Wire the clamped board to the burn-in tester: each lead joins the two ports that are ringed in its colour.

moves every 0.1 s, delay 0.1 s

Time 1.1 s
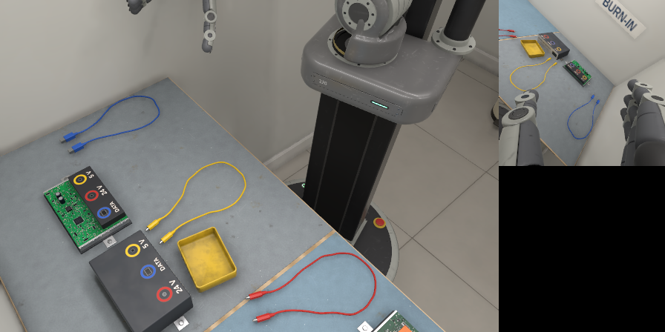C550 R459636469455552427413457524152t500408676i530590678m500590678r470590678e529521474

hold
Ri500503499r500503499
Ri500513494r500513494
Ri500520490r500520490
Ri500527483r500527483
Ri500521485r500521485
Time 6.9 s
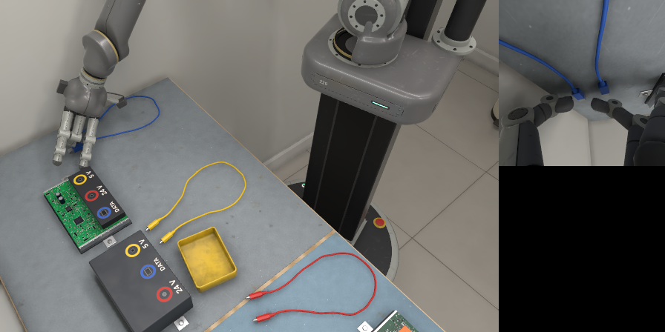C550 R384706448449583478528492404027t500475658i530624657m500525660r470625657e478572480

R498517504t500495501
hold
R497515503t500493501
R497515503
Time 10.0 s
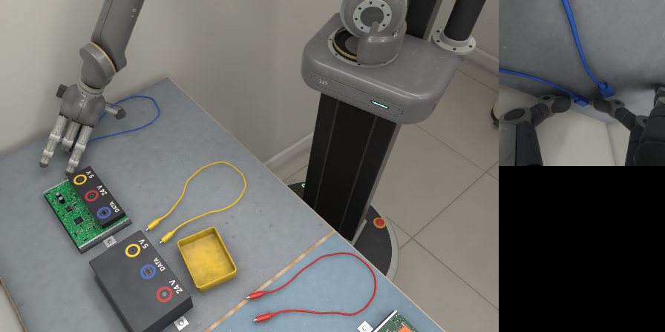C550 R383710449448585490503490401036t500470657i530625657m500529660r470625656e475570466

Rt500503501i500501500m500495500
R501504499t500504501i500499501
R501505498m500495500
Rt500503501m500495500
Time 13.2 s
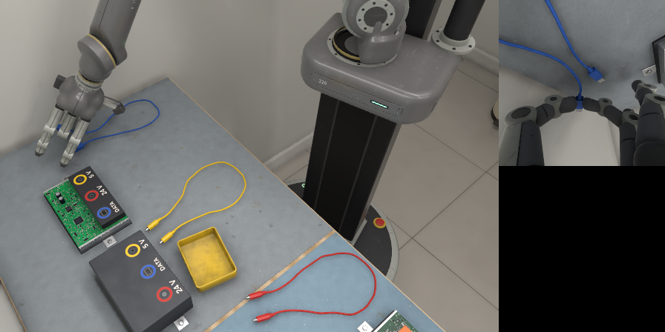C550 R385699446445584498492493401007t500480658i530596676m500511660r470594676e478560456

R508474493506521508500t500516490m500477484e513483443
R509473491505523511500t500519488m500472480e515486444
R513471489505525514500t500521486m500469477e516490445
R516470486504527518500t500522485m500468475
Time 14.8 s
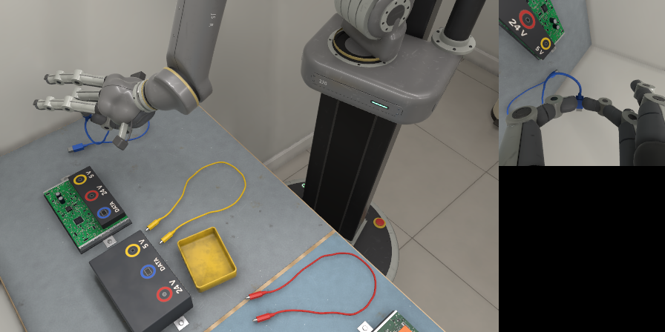C550 R418661418418552523445417491007t500481659i530595677m500510661r470594676e508534418

R522508475467501500500
R520513475467501499500e491499524
R518518475467501498500e482506526
R515522477467500496500t500524482
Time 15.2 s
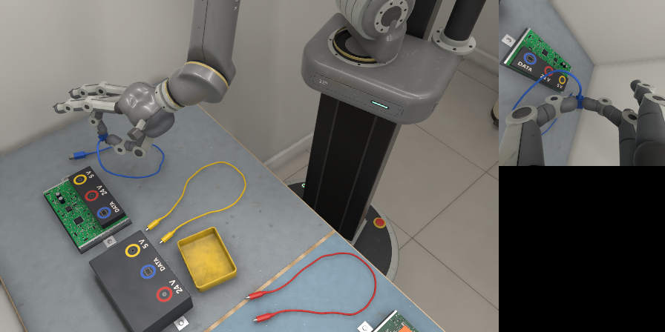C550 R428666405419558494445426538007t500481659i530595677m500510661r470594676e506532429

R511525478467500495500
R508528480467501493500
R504531482468501492500
R500531486470501492500
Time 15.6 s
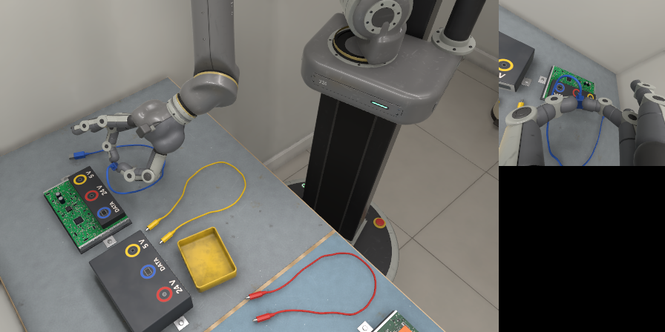C550 R432676396423557471440453565007t500481659i530595677m500510661r470594676e495539438

R497528490473502492500
R495522494478501493500
R496515497485500495500
R497508499491500497500
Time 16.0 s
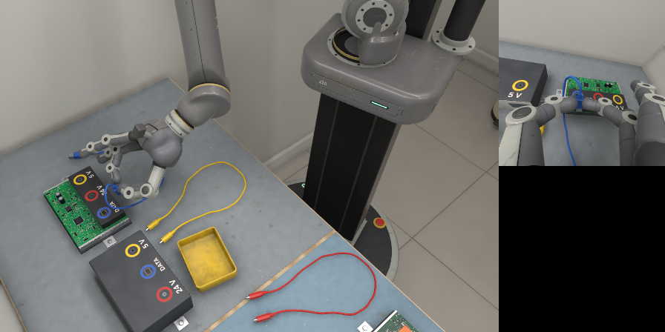C550 R431687391429552453439486578007t500481659i530595677m500510661r470594676e481556455

Rt500524483m500467475
Rt500521486i500496501m500471480r500497502
Rt500518488i500494502m500476484r500492503
Rt500514491i500494502m500480488r500493503
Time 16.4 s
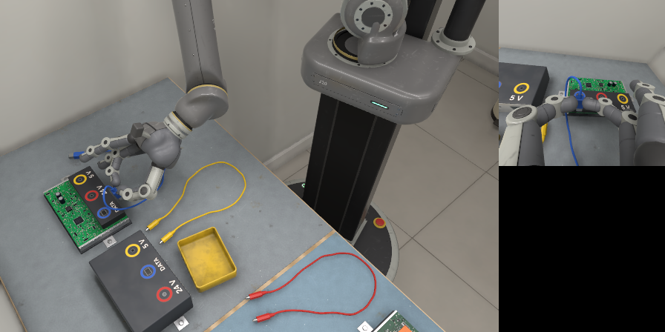C550 R431688391429551450439492579006t500481659i530591678m500511662r470591678e479560459

Rt500512492i500499501m500482489r500499500
Rt500512492i500502499r500504499
Ri500504498m500481488r500505498
hold
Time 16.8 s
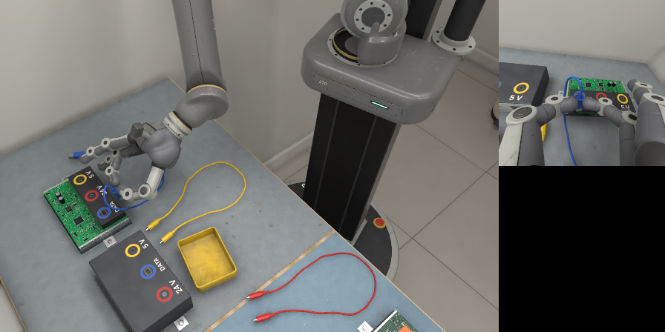C550 R431688391429551450439491579007t500481658i530591678m500511662r470591678e479560460

R498501498499501501500
R494503495497502504500
R488505491494503508500i500502500r500502499
R483506488492505512500t500513492m500479486
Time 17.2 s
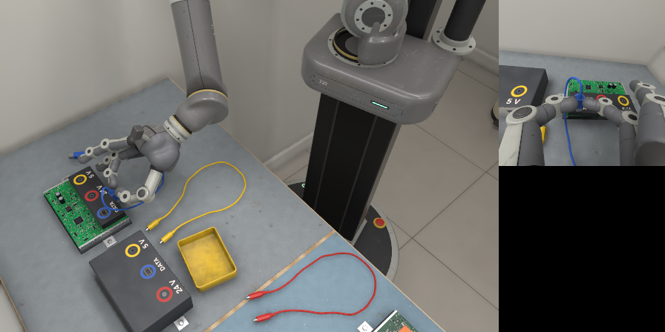C550 R429688390426546450441491580007t500481658i530593677m500511662r470593677e477563460

R485507489493505512500t500515490i500501500m500476483
R492509494496503507500t500517489m500473480
R497508498498502503500t500519487m500470477
Ri500499500
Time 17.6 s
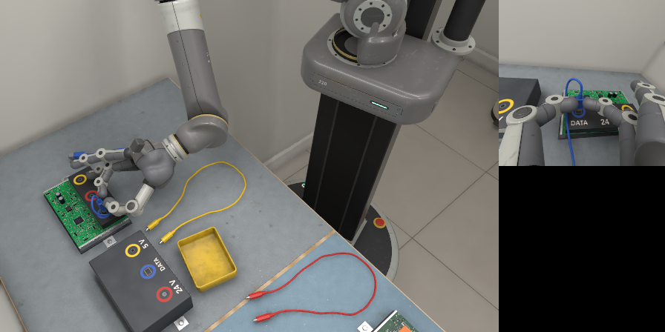C550 R423692386418532452447491584007t500481658i530594677m500511662r470594676e470581462

Rt500516489i500496501m500474481r500496502
Rt500513492i500495502m500479486r500495502
Rt500512493i500499501m500481487r500498501
Ri500501500r500501500
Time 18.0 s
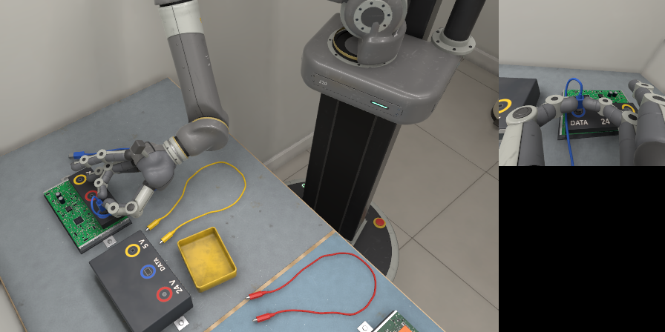C550 R423692386418531452447491584007t500481658i530591678m500511662r470591678e470582462

Ri500503499r500503499
hold
R500501499499502500500
R500502499
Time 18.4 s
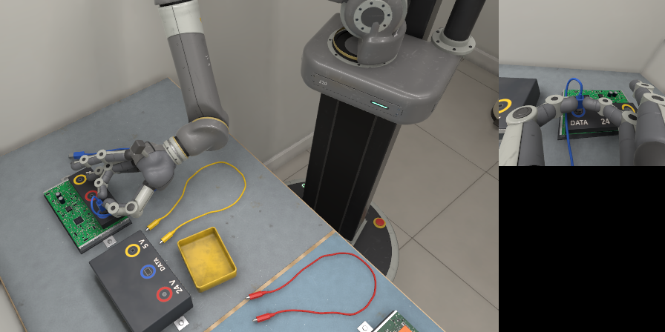C550 R423692386418531452447491585007t500481658i530593677m500511662r470593677e470582462

R500503500500501501500
R500504500
R500505500
R500504500
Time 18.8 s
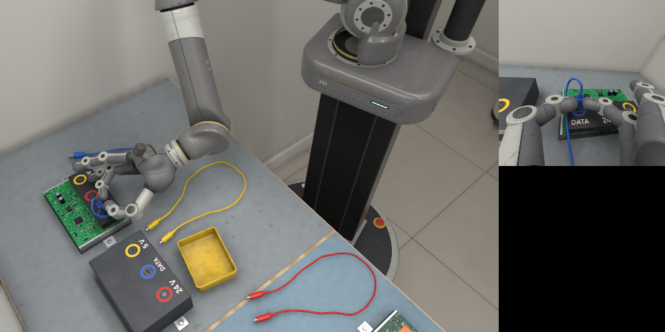C550 R423694386417530453449491585007t500481658i530593677m500511662r470593677e469585462

R500504500t500514492i500501499m500477484r500501499
R500505500501500500500t500516490m500474481
Rt500518488m500471477
Rt500520486m500468474
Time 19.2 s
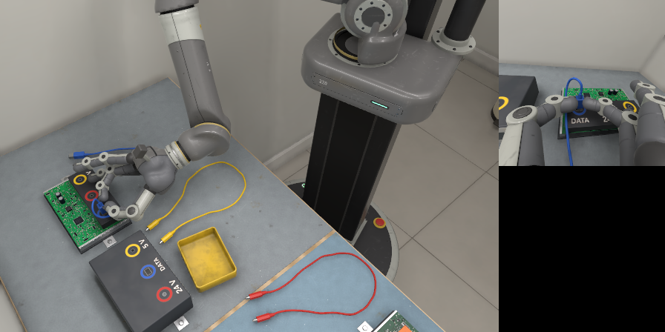C550 R423695386417530454449490585007t500481658i530594677m500511662r470594676e469586462

Rt500522485m500465471
Rt500523484m500464469
R500503500
R499506501501500500500
R499508501
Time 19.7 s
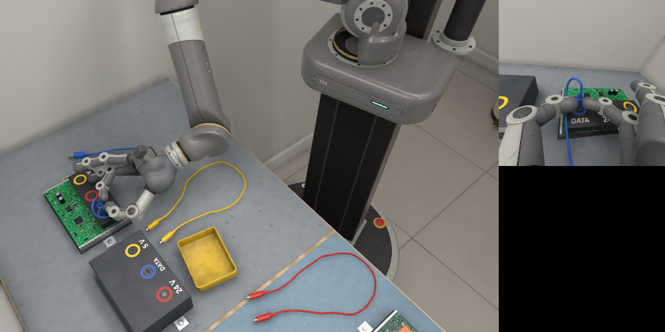C550 R423695386417530453449490585007t500481658i530594676m500511662r470594676e468586462

R499509501502501500500
R499510501502501500500
R499510501
R498510501
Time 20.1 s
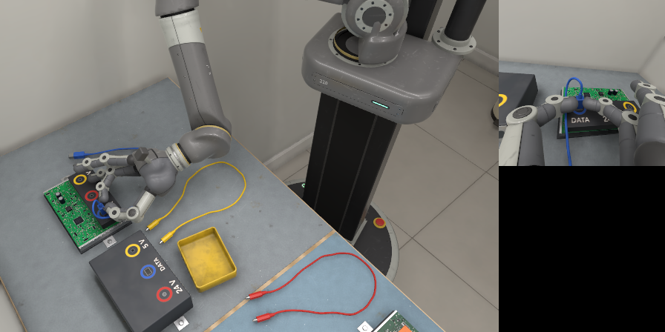C550 R423695386416529454449488585007t500482658i530594676m500511662r470594676e468587461

R498508501
hold
hold
hold
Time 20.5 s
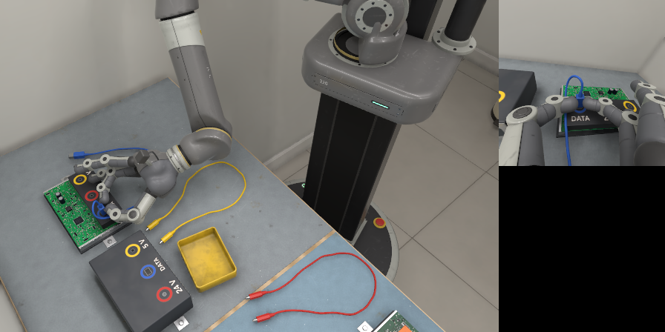C550 R423697386416530455449485585007t500482658i530594676m500512663r470594676e468588460

hold
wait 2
R499503501t500515491m500474481
R500500500t500504498m500493496
Rt500499500m500501500
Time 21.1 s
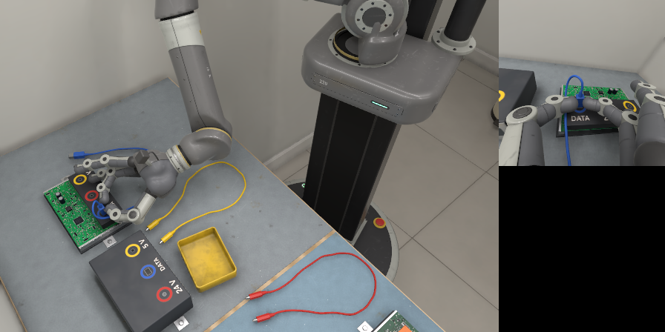C550 R423696386416530455449485585007t500482658i530594676m500511663r470594676e468588460

R500501500498500499500t500497500m500503500
Rt500496500m500504500
Rt500494500i500504498m500507500r500504498
R500501500t500496500i500515492m500508499r500518490
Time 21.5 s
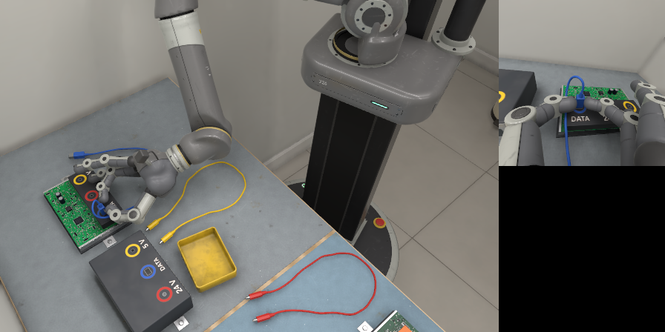C550 R423696386416530455449486585015t500478658i530595676m500516663r470595676e468588460

Rt500499500i500517491m500505498
R499499499500500500500t500502500i500516490m500502498r500521487
R497496498t500502500i500514490r500515490
R493495496502500501500i500512491r500510492
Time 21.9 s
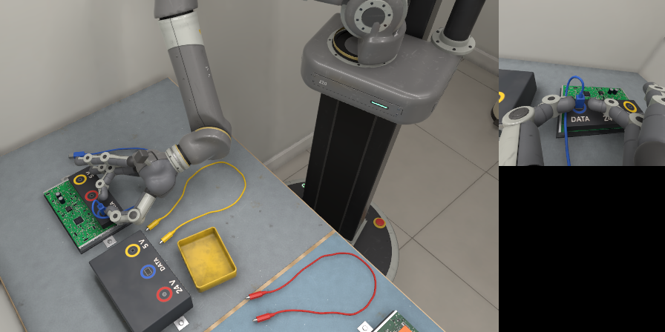C550 R423696385416530455449486585019t500477658i530615664m500520660r470620661e468587460

R491495496503500502500r500505496
R494497497i500505496r500502498
R498499499501500500500r500504496
Rr500502498
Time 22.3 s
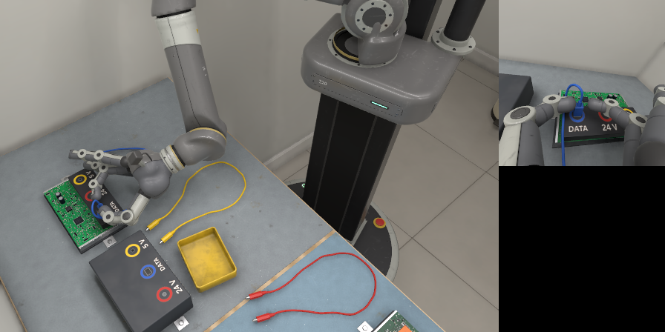C550 R420694384416530456449482584019t500478658i530623658m500520660r470623659e468586458

Ri500501499r500503497
Rt500504500m500496500r500503497
R499500499t500505500m500495500
Rt500499500m500495500
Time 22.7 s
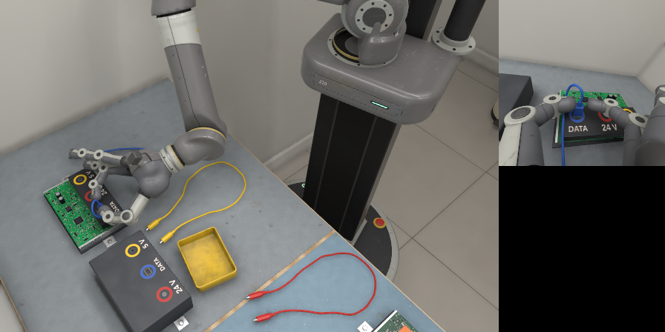C550 R420694384416531456449482584016t500479658i530624657m500518660r470622660e468585458

R500500499t500498500m500495500r500503497
R500500499m500495500
Rm500495500
Rm500495500
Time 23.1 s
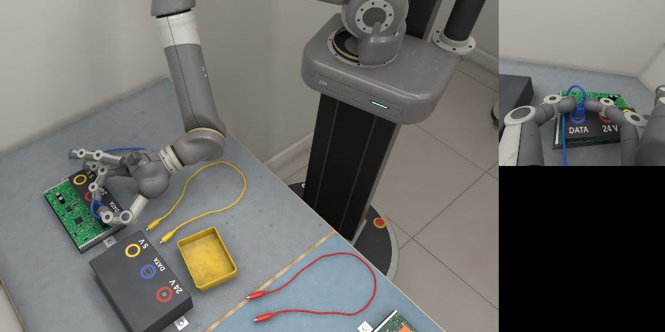C550 R420694383416531456449482584010t500479658i530624657m500512660r470621660e468585458

Rt500505498i500499501m500494496r500503497
Rt500514493i500494505m500482488r500500499
Rt500516492i500493506m500479485r500496504
Ri500492506m500480487r500494505
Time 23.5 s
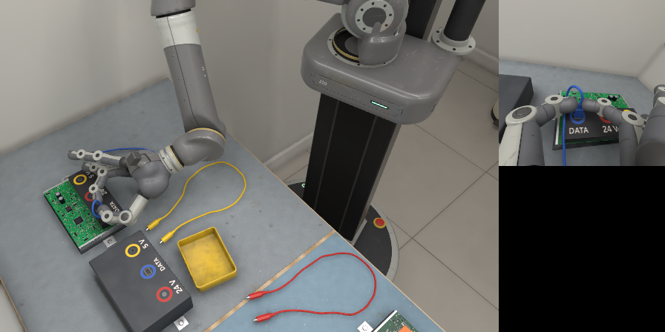C550 R420694383416530456449482584003t500482656i530621660m500508659r470618663e468585457

Rt500515492i500492506m500477484r500494505
R500501501t500518490i500492506m500472480r500494504
R500501503t500519489i500492505m500470477r500495503
R499502505t500520488i500492505m500468475r500495503
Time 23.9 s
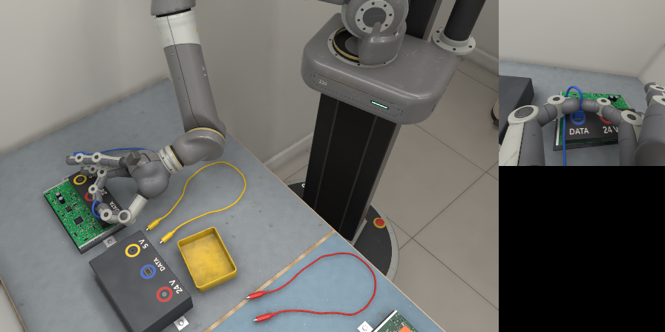C550 R420694383416530456449483584000t500485656i530610668m500507659r470610669e468585458

R499504505i500492505r500493504
R498506505i500492505r500493504
R498508505i500492504r500494503
R498511505i500494503r500495503
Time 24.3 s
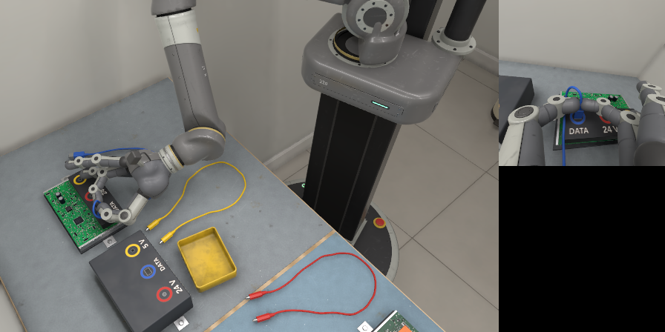C550 R420694383416530455449483584000t500485656i530600674m500507659r470602673e468585458

R498514505i500495502r500495502
R498516505
hold
Ri500498501r500497501
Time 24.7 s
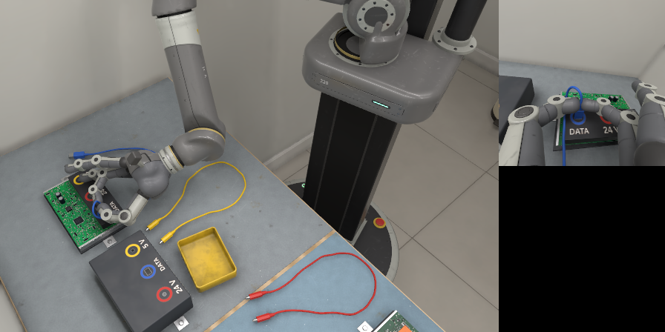C550 R420694383416529455449483584000t500485655i530596676m500508658r470597675e468586458

R499516506
hold
hold
R499511505
